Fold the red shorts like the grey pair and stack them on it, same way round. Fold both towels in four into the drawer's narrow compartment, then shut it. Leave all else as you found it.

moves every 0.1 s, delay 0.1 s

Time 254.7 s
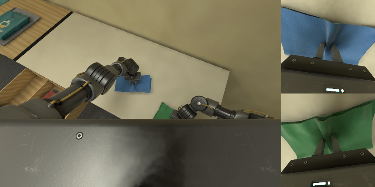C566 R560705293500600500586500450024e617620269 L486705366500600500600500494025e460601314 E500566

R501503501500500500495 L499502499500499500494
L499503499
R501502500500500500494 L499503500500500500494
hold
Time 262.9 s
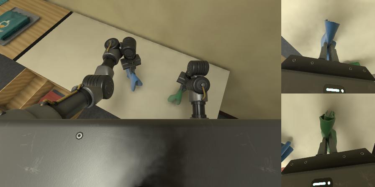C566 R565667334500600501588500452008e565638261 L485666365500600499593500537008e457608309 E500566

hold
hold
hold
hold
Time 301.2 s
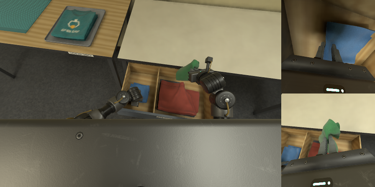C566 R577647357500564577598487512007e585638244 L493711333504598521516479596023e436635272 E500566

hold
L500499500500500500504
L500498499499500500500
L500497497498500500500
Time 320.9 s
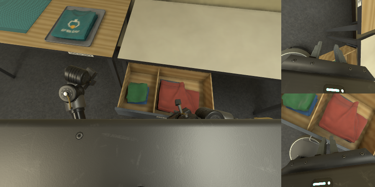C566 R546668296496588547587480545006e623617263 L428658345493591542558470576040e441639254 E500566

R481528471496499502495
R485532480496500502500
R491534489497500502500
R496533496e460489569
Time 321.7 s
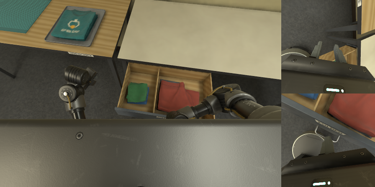C566 R538690285491590543587486547000e592616299 L428658345493591542558470576040e441639254 E500566

R504511506
R503504502
hold
hold
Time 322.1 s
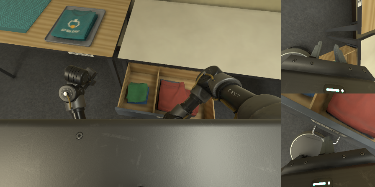C566 R539694287492590542587485547000e574606314 L428658345493591542558470576040e441639254 E500566

hold
R500500503
R501500505
R501500507e499491506
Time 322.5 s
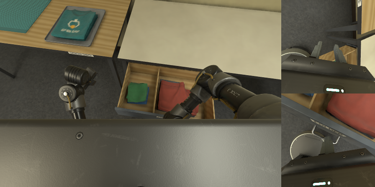C566 R540694287493590542587486547000e574606314 L428658345493591542558470576040e441639254 E500566

R501500506e502492506
R502500506e499490506
R501499506
R501500506e500490505
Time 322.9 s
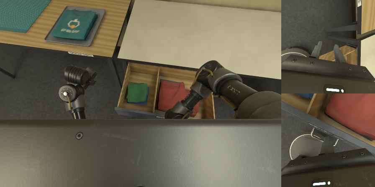C566 R540694290493590542587485547000e573602317 L428657345493591542558470576040e441639254 E500566

R500500506e508493504
R502500505e516494502
R502500507e516494502
R503500508500500499500e517495501
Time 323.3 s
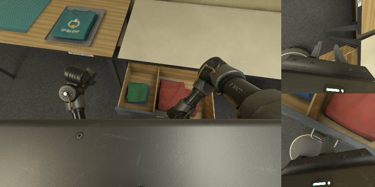C566 R540694292492591542587486547000e575599320 L428657345493591542558470576040e441639254 E500566

R502500509e516497500
R502500508e514497501
R502500508e511497501
R502500507e509497501
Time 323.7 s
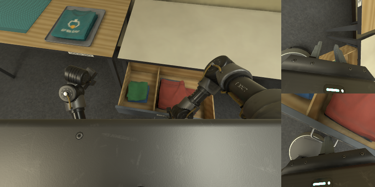C566 R541694294493591541587485547000e580598320 L428658345493591542558470576040e441639254 E500566

R502500508e508497501
R502500508e508497501
R503500508e508497501
R502500508500500500500e508497500
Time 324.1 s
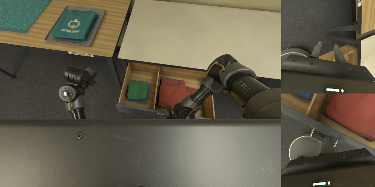C566 R541694296493591541587485547000e583596320 L428658345493591542558470576040e441639254 E500566

R503500508e509497500
R503500508e509498499
R503500508e509499498
R503500508e510499497
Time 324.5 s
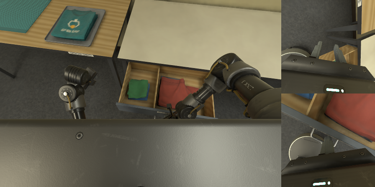C566 R541694299492591541587486548000e586595320 L428657345493591542558470576040e442639254 E500566

R503500508
hold
hold
hold
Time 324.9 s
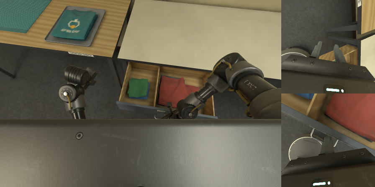C566 R542694301492591541587486548000e588594320 L428658345493591542558470576040e441639254 E500566

R502500505501501499500e506501498
R503500509502501500500e508500498
R504500513503502500500e508498499
R504499515503502500500e507496500
R504499516502503500500e507496500
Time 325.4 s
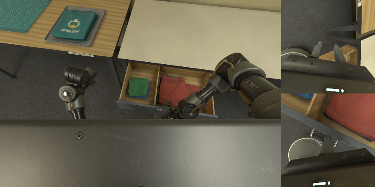C566 R542694303492590542587485546000e590594320 L428657345493591542558470576040e441639254 E500566

R504500517503503501500e508497500
R504500517503503501500e510498498
R504500517503502501500e513499495
R505500519503503500500e514500494
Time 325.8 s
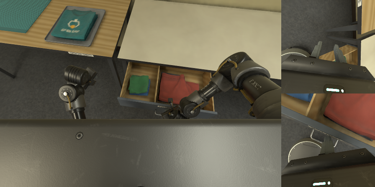C566 R543694309493589545589485543000e593593319 L428657345493591542558470576040e442639254 E500566

R505500520503503500500e515502493
R505500520504503500500e515502493
R505500520504503501500e515502492
R505499521504503501500e514502492
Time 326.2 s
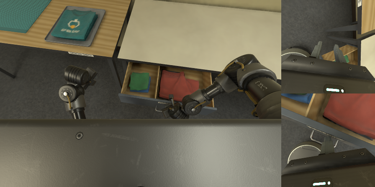C566 R544694316493587548590485540000e599593317 L428658345493591542558470576040e441639254 E500566

R506499522504504501500e514503491
R505500522503504501500e513504491
R505500523504504501500e512504490
R506500523504503501500e511505490
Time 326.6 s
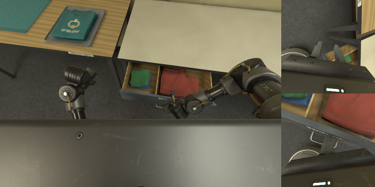C566 R546694324494585552592485536000e604595313 L428657345493591542558470576040e441639254 E500566

R506500523504503501500e510506490
R506500523504504501500e509506490
R505500524504504501500e508507490
R505500523505505502500e506507490
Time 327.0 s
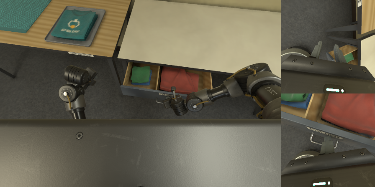C566 R547694332494582556594485531000e608597310 L428657345493591542558470576040e441639254 E500566

R505500524506505503500e502505494
R505500522506505503500e501505495
R505500523506505503500e501507494
R505500522506505503500e500507495
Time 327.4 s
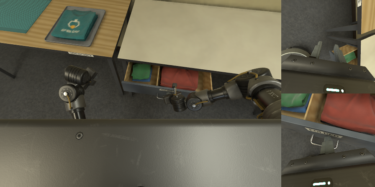C566 R549694341495578562596486525000e609599307 L428658345493591542558470576040e441639254 E500566

R506500522506505503500e497505498
R505500522506505503500e495503500
R505500522506505503500e494503501
R505500521506505503500e493503501
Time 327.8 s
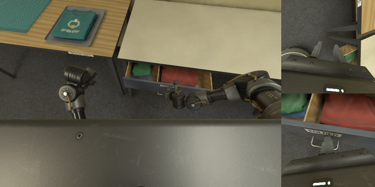C566 R550694349496573568598489518000e608601305 L428657345493591542558470576040e442639254 E500566

R505501520506505503500e493504501
R504501520506505503500
R504501519505504503500
R504501518505504503500
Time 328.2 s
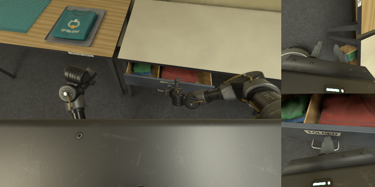C566 R552694357497567574599492511000e606603306 L428658345493591542558470576040e441639254 E500566

R504501517505504503500
R504501517505504503500
R504501516504504502500
R504501515504503502500
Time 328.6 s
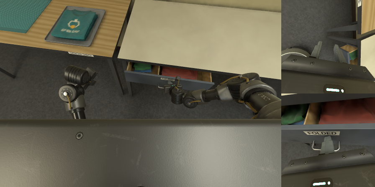C566 R553694363498562578600496506000e604605305 L428657345493591542558470576040e441639254 E500566

R503501514503503502500e493502502
R503501513503503502500
R502501511503503502500
R502501507
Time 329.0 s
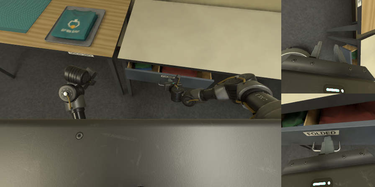C566 R554694369500559581600498501000e601606306 L428657345493591542558470576040e441639254 E500566

hold
hold
hold
R501501502
R501501504
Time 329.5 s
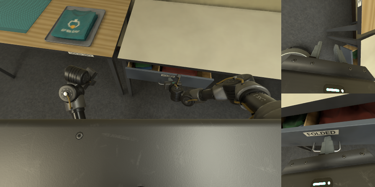C566 R554695370500557582600500500000e600607305 L428658345493591542558470576040e441639254 E500566

R502501506
R502501507
R502501507
R501500507
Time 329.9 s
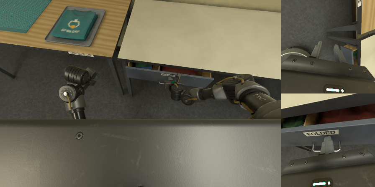C566 R555695372500557582600500500000e600607306 L428658345493591542558470576040e441639254 E500566

R501500506
R501500507
R501500507
R501500507
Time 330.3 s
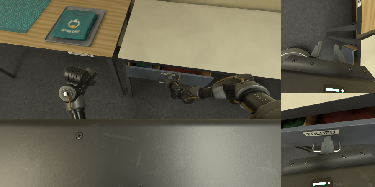C566 R555695375500557582600500500000e600606306 L428658345493591542558470576040e441639254 E500566

R501500507
R501500507
R501500507
R501500507
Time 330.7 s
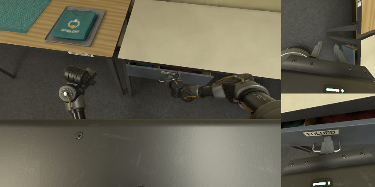C566 R555695377500557582600500500000e599606306 L428658345493591542558470576040e441639254 E500566

R501500507
R501500507
R501500507
R501500507
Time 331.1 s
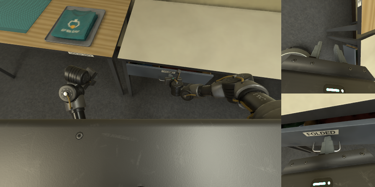C566 R556695379500557582600500500000e599606306 L428658345493591542558470576040e441639254 E500566

R501500506e497497504
R501500506
R501500507
R502500507
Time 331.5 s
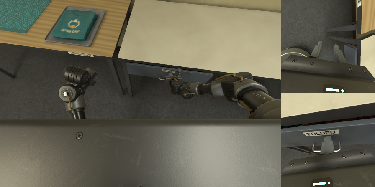C566 R556695381500557582600500500000e598606307 L428658345493591542558470576040e441639254 E500566

R501500507
R501500506
R501500506
R501500506
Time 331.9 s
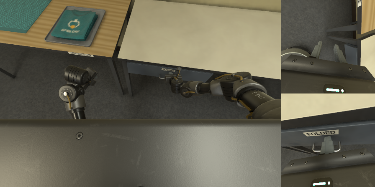C566 R556695384500557582600500500000e597606308 L428658345493591542558470576040e441639254 E500566

R502500507
R502500507
R501500507
R501500507500500500500
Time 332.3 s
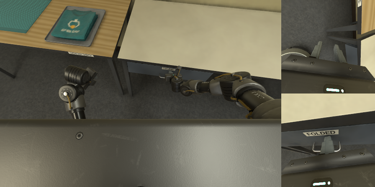C566 R557695386500557582600500500000e596606308 L428658345493591542558470576040e441639254 E500566

R502500508
R500501501
hold
hold
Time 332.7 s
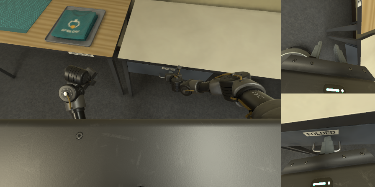C566 R557695386500558582600500500000e596606308 L428658345493591542558470576040e441639254 E500566

hold
hold
R500501501
R500500500500500500510 L500500501500500500505
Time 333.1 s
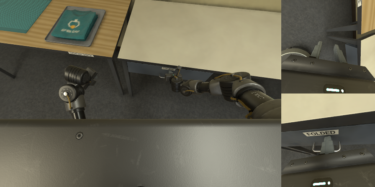C566 R557695386500557582600500500000e596606308 L428658345493591542558470576040e441639254 E500566

R500500495500500500508
R499499489500500500513 L500500500500500500511
R498499481
R497497478500499500517 L500500499500500500507
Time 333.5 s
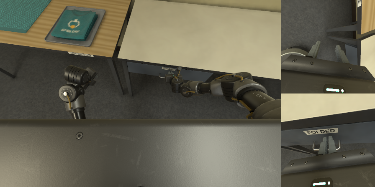C566 R557694383500557582600500500011e597606307 L428658345493591542558470576051e441639254 E500566

R497496476
R497495475499500500514e511496498 L500500500500500500509
R497495473497500500500e512493499
R498492474496499499515e513491500 L500500500500500500508
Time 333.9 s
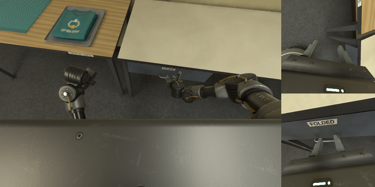C566 R555693373500558581600500500037e601605306 L428658345493591542558470576067e441639254 E500566

R497490473495498499500e515491499
R498489473495498498515e515491499 L500500500500500500509
R498487473495499499500e514491499
R498486473495499498514e514490499 L500499500500500500508
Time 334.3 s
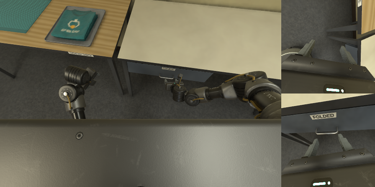C566 R555689363499563577600498503065e607602306 L428658345493591542558470576084e441639254 E500566

R498484473495499499500e514490499
R499484474495499498513e514490499 L500500500500500500507
R500483475495499499500e514489499 L500500500
R500482477495499498510 L500500500500500500506
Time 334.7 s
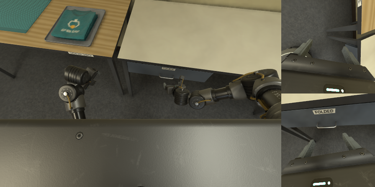C566 R554682352500569573600496504091e613598305 L428657345493591542558470576099e441639254 E500566

R500482480496499499500
R499482481496499499508 L500500500500500500505
R500485483496499499500
R500486486497499499500
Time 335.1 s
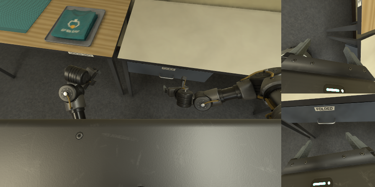C566 R554675344500573568600495506109e617594304 L428657345493591542558470576110e441639254 E500566

R500491491
R500495496
hold
hold
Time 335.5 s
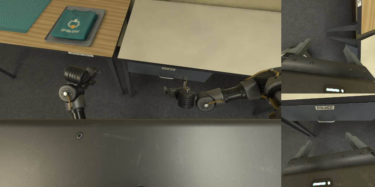C566 R554672341500574567600494507109e620592304 L428657345493591542558470576110e441639254 E500566

hold
hold
hold
hold
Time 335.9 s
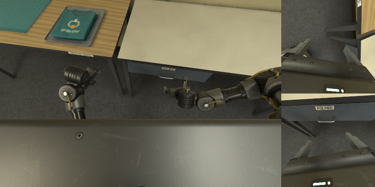C566 R554672341500574567600494507109e620592304 L428657345493591542558470576110e441639254 E500566

hold
hold
hold
hold
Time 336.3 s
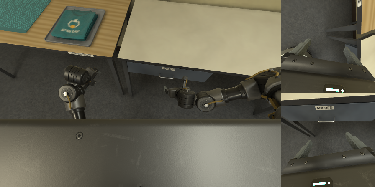C566 R554672341500574567600494507109e620592304 L428657345493591542558470576110e441639254 E500566

done
